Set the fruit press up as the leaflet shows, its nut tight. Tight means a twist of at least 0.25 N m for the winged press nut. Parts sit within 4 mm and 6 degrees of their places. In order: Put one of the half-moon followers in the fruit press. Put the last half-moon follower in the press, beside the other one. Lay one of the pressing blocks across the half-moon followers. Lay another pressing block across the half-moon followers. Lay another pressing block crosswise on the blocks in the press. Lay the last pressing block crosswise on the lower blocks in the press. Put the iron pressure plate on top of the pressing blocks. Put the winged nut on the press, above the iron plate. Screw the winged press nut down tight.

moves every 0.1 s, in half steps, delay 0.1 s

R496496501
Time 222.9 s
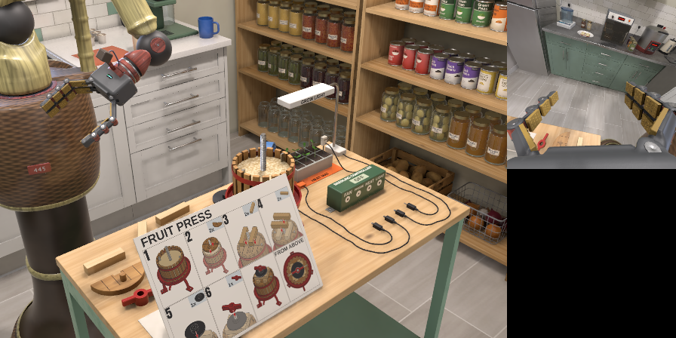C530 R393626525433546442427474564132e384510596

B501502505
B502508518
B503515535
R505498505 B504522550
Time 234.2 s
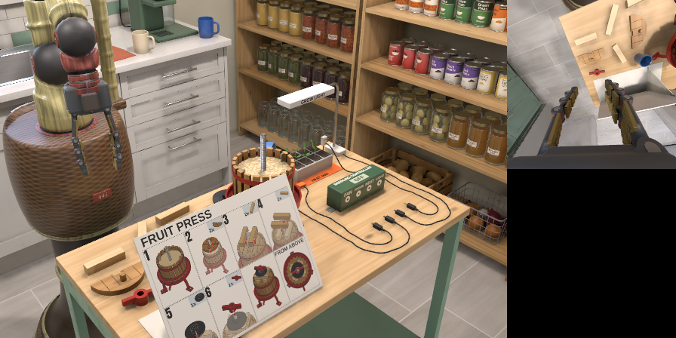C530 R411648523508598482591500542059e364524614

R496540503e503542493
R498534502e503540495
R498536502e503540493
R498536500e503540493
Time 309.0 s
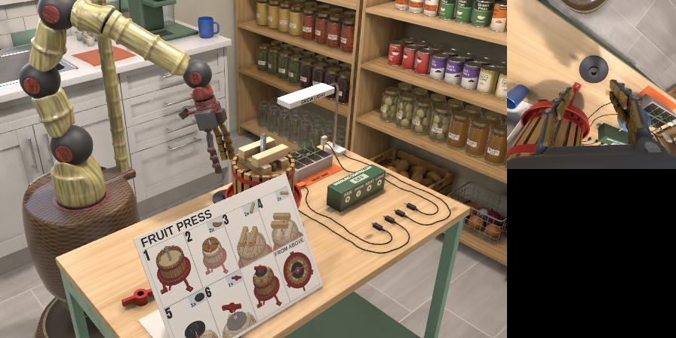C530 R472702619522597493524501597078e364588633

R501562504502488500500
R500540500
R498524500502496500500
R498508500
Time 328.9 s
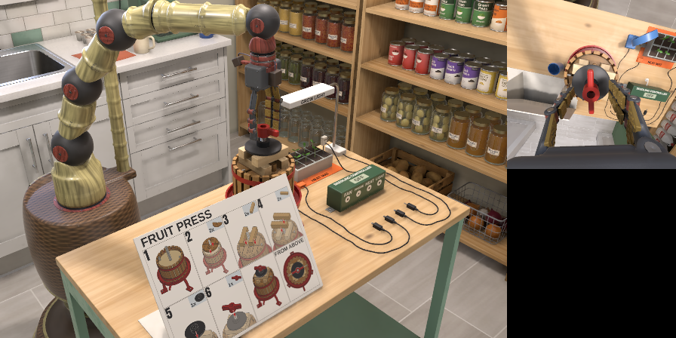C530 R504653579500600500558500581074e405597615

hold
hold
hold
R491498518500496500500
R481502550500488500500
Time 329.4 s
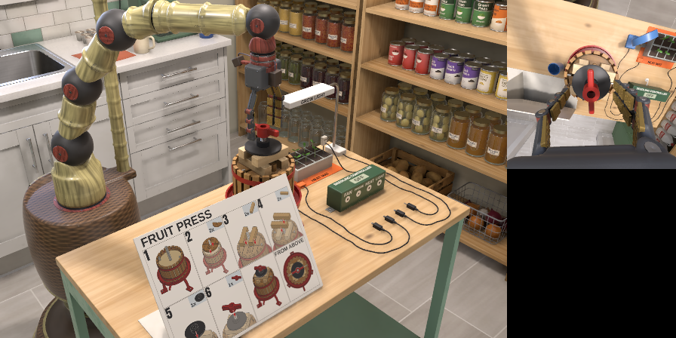C530 R504653579500600500558500581092e405597615

R479502577500482500500
R487498588500478498500
R510498577500474500500
R535500559500474500500
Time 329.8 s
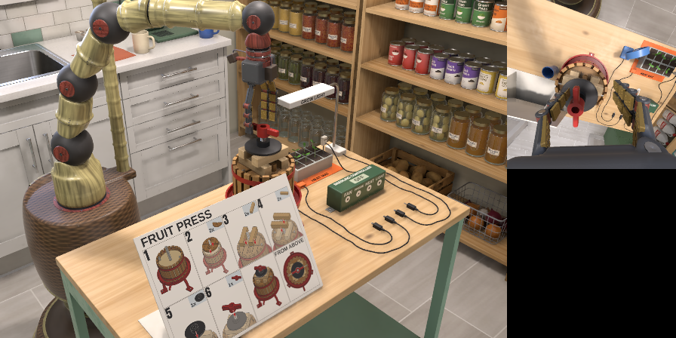C530 R501654593500600500548500588092e399593621

R555500533500474500500
R562500503502474500500
R552498470502474500500
R530498442500476500500
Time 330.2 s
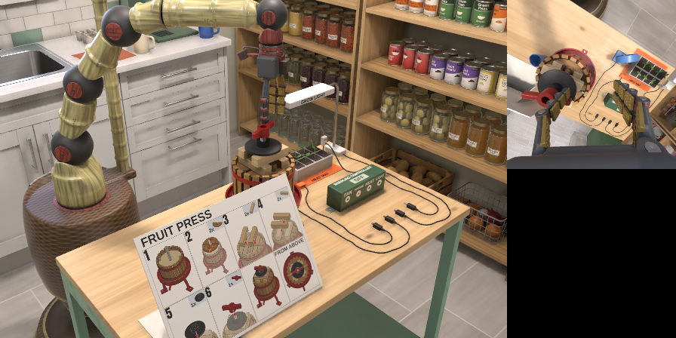C530 R511654601500600500531500595092e409597622

R499496429500476500500
R465496429500474500500
R437496444500474498500
R417496468500476498500
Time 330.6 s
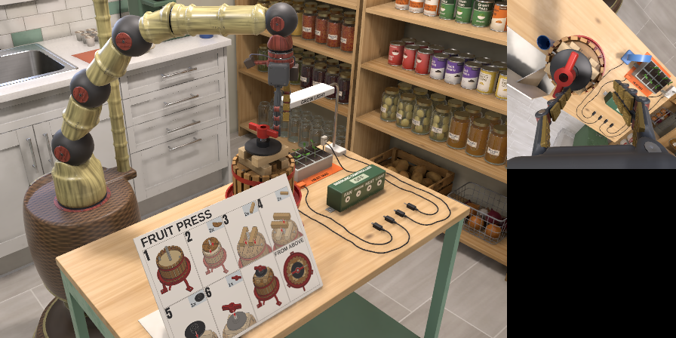C530 R515655589499600500515500599091e413601617

R411496500498476500500
R416496529498474500500
R439498556498474500500
R468498573500476502500
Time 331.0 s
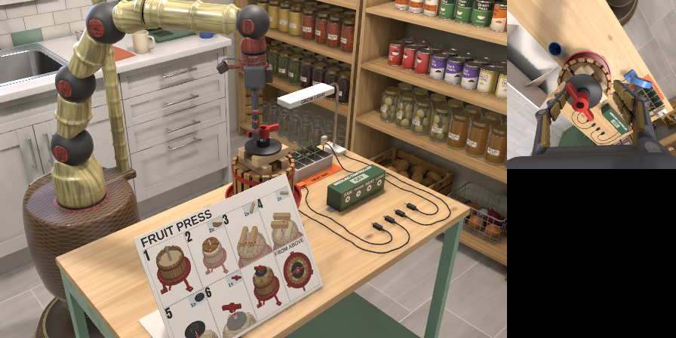C530 R498655585501600500496500600092e396592620

R501498571500476502500
R531498559500476502500
R550498532500476502500
R561500501500474502500
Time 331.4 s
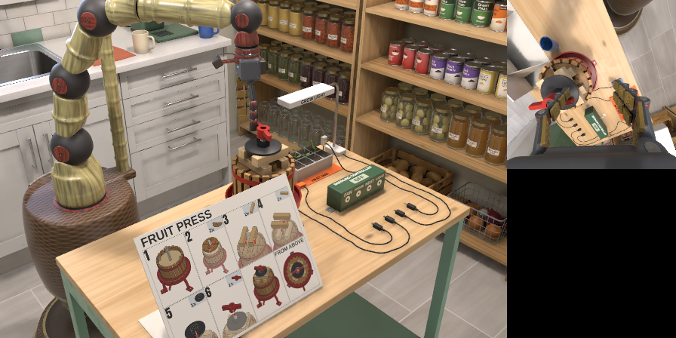C530 R495655600501600499475501597092e393590625

R555500466502474500500
R536498439502474498500
R504496422500476498500
R473496419500476498500
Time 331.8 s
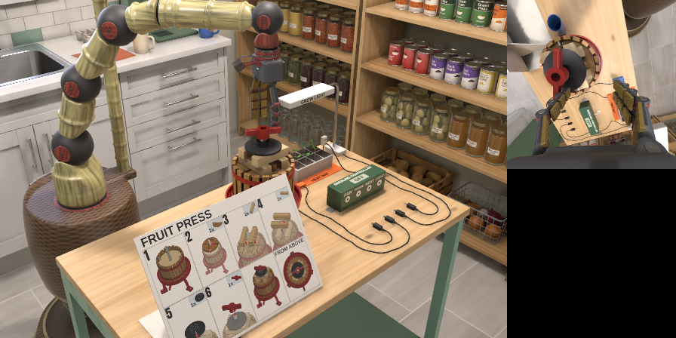C530 R507656595500600500457500591091e405596621

R446496435500474498500
R423496455498474500500
R412496487498476500500
R416496519498476500500
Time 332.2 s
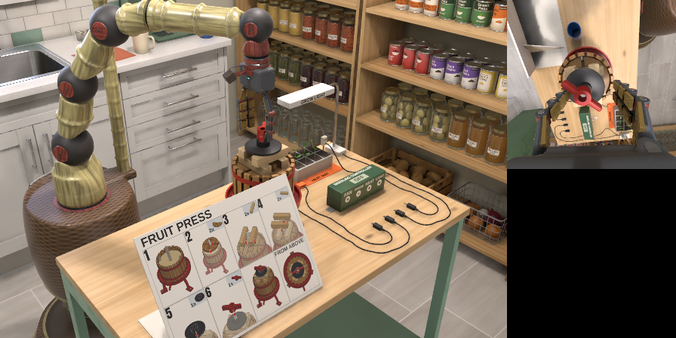C530 R498656581500600501441500581092e398593617

R437498546498476500500
R465498563498476502500
R500498565500474502500
R530498555500474502500
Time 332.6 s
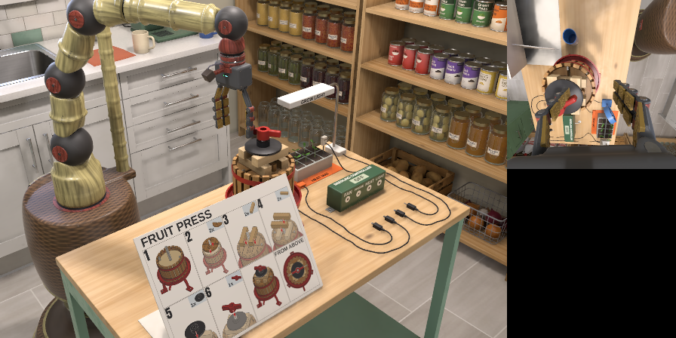C530 R485656587501600500429501571092e385588623

R554498531500474500500
R565500500500476500500
R559500467502476500500
R544500437502474500500
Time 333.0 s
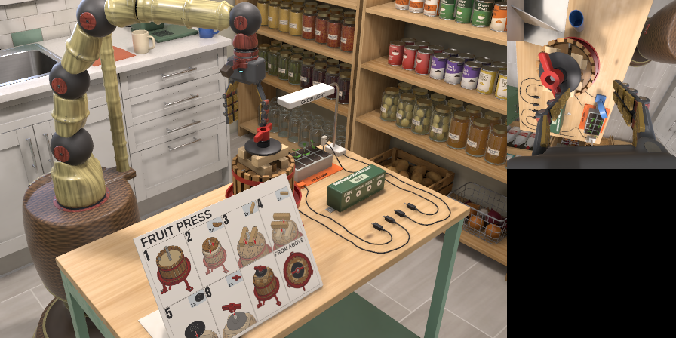C530 R495656596500600499416501554092e393591623

R518496418500474498500
R486496413500474498500
R454496425500476498500
R429496446500476498500
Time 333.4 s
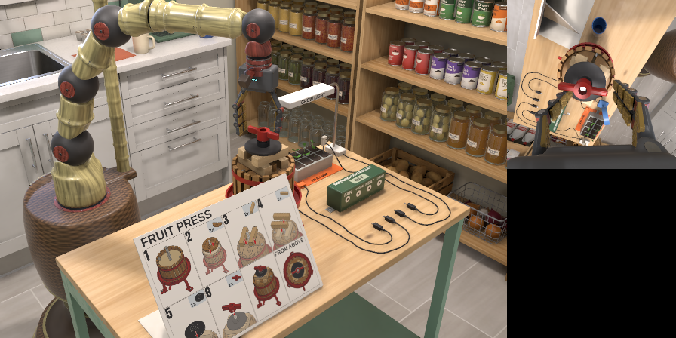C530 R500657581500600500407500537091e401595617

R419496478498476500500
R423496510498476500500
R442498537498476500500
R466498557498474502500
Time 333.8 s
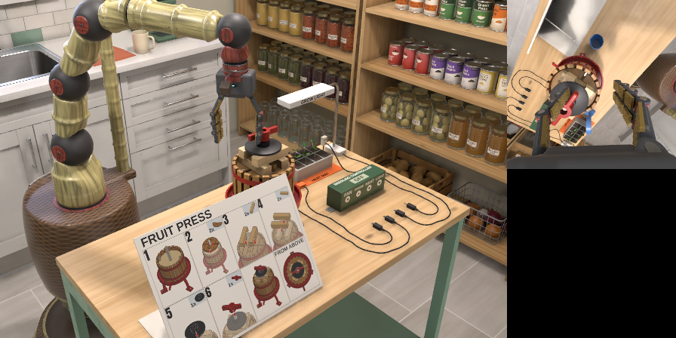C530 R485657575501600500402501519092e389590618

R499498563498474502500
R533498557500474502500
R557500532500474500500
R572500503502474500500
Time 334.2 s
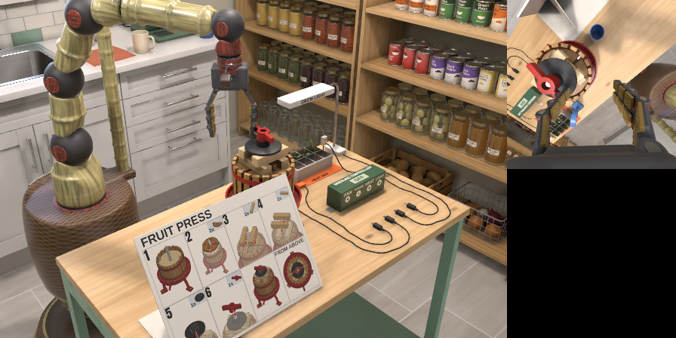C530 R483657585500600499400500503092e385588623

R570500471502476500500
R556498441500476500500
R533498425500476498500
R507496428500480498500
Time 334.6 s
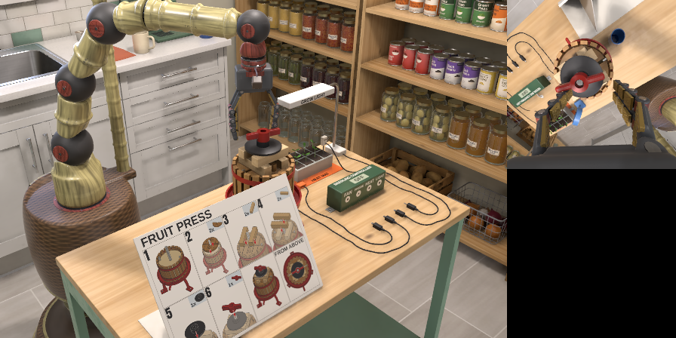C530 R497657584499600500401499484091e400594617

R496494458500488498500
R502492502
R512492532
R516492542
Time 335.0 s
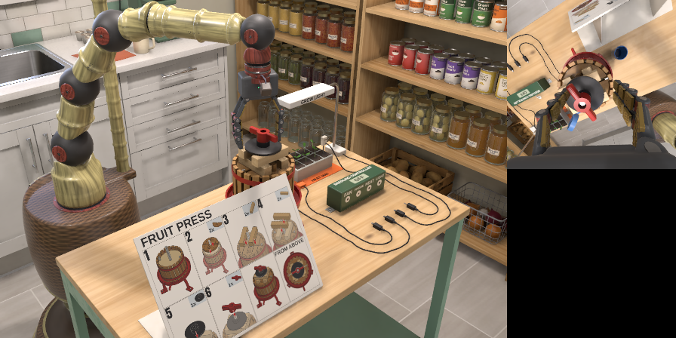C530 R500657572500600500404500472092e404596613

R512494530
R502494514
hold
hold
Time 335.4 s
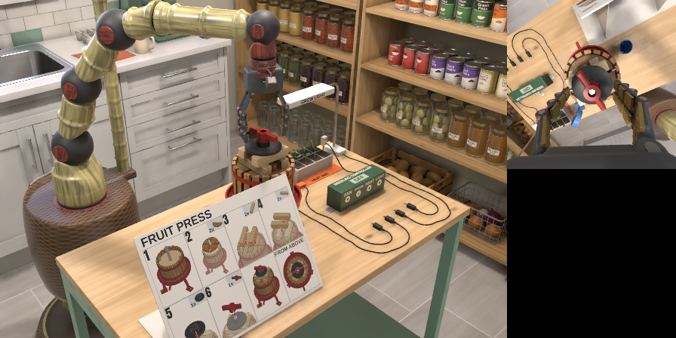C530 R504656580500600500404500472092e405597615

hold
R498498500500498500460
R498498500500498500460
R496496501500500500460
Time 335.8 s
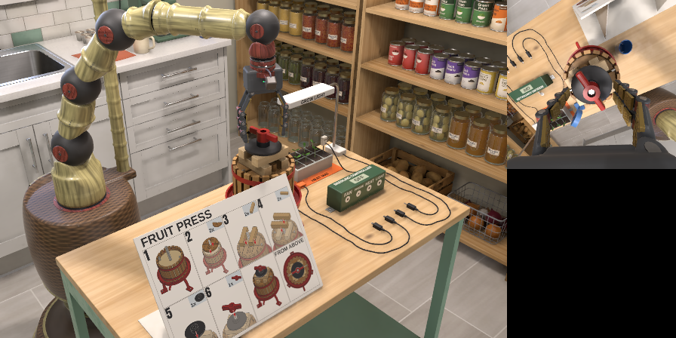C530 R504656579500600500404500472092e405597615

R496496501
R496496501500500500460
R496498501500500500460
R496496501500500500460
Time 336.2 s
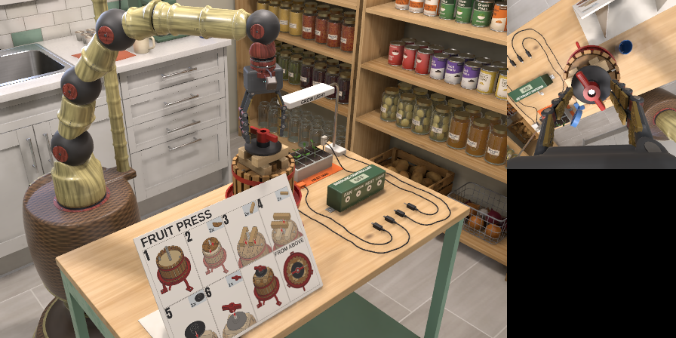C530 R504656579500600500404500472080e405597615

R496496501500500498460
R498496500500500498464
hold
hold
